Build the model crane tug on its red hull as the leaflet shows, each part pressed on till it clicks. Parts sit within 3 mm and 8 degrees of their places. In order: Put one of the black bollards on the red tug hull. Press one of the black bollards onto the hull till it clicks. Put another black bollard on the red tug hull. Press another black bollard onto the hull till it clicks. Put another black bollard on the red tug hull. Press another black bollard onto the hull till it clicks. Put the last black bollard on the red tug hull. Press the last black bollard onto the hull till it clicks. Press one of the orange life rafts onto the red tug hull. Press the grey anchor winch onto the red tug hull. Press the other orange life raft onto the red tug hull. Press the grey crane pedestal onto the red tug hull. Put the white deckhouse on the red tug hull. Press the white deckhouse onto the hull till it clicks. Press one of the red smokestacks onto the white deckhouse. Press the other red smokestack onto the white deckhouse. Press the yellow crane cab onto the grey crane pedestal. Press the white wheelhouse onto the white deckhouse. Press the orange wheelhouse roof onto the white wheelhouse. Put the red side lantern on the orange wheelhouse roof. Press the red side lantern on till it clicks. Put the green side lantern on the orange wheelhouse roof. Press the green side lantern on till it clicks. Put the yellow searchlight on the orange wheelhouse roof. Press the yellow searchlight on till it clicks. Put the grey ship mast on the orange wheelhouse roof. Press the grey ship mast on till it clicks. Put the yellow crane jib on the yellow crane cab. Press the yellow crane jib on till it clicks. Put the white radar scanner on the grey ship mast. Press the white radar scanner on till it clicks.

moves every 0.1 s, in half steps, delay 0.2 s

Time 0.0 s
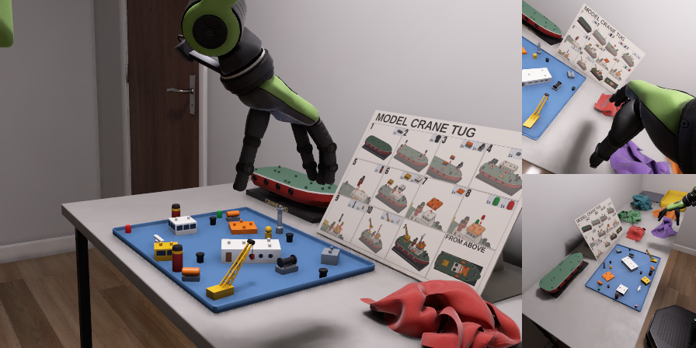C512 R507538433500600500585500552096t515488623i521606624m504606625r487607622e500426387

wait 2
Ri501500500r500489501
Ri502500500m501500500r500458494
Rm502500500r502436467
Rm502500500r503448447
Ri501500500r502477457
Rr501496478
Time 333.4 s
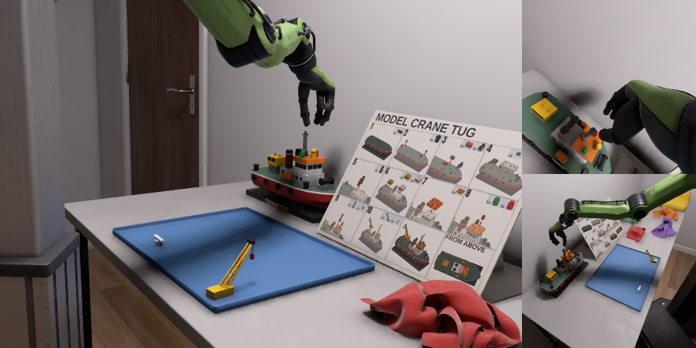C512 R535538599500600499576501565030t515524625i523569625m506569625r490540566e494492513

R514500431505538504500
R506506428506538502500
R499510424506536502500
R492512420507536500500
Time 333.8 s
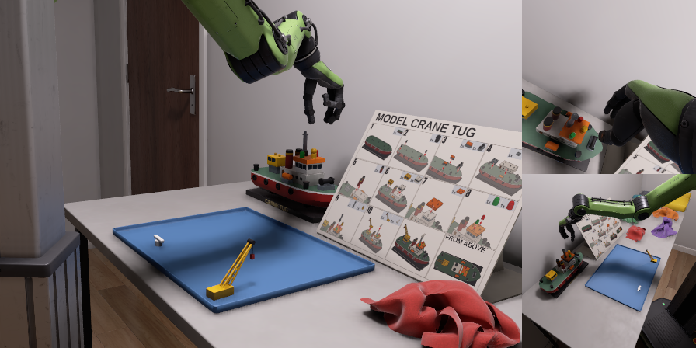C512 R537537585497600502589501545032t515523625i523570625m506571625r490540566e498498503

R486516415507536500500
R478518409507536500500
R472522404506536502500
R464524401506536502500
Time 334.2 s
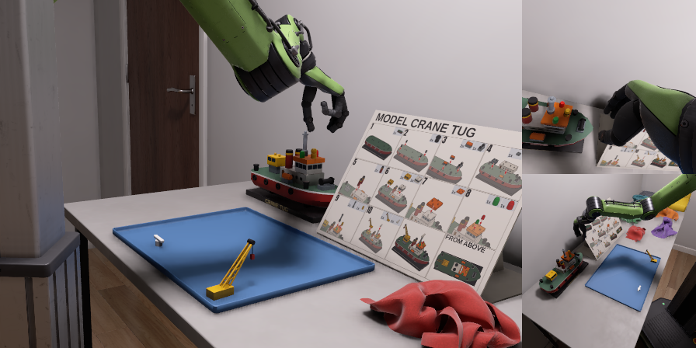C512 R535540566499600510599500517032t515523625i523570625m506571625r490540566e504506484

R457524401506534502500
R454524401506530502500
R453526403506528502500
R452526404505526504500
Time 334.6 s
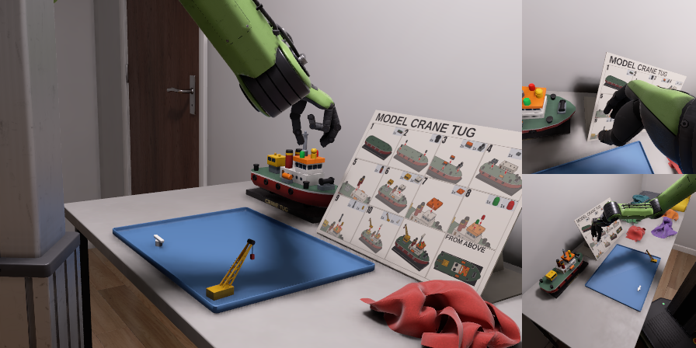C512 R528544548501599514600500495032t515523625i523570625m506571625r490540566e506509471

R450526406505526504500
R449526405505524506500
R449526405505524506500
R450524403502524507500
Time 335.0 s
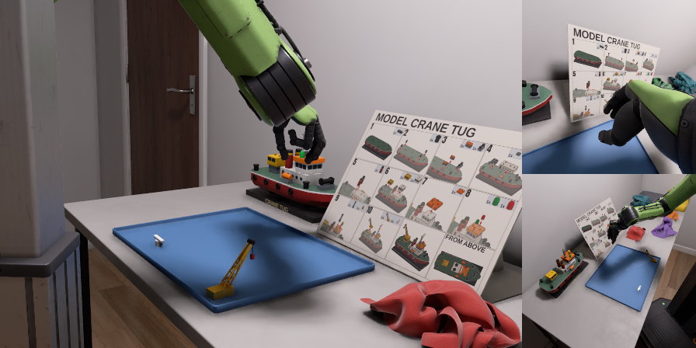C512 R519549528502598519597502477032t515523625i523570625m506571625r490540566e506510454

R453524403502524507500
R453522403502524507500
R454520401501524508500
R456518402500526507500
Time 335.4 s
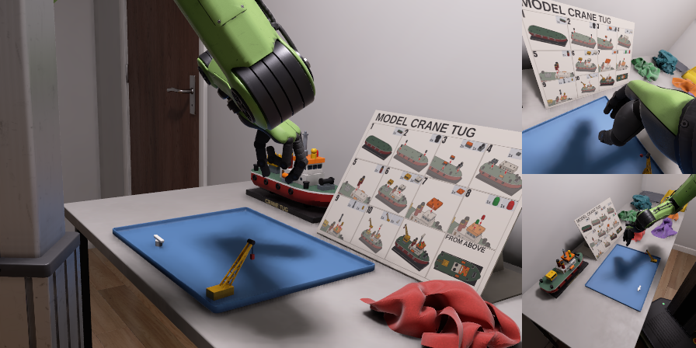C512 R509553508501598522592508461032t515523625i523570625m506571625r490540566e504509438

R458516402500528507500
R460516400498530506500
R462516400498532506500
R465520409496534505500
